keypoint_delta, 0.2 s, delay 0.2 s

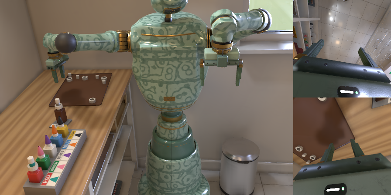R -521 712 1537, 0 100 -1, -36 -1 -93, 52. L 226 506 983, 0 100 0, 99 0 -12, 110. Base. Camera 1746, -3 49 87, 100 6 0

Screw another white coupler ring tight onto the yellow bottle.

R489525598485500506512501498 L500500500 B500500500
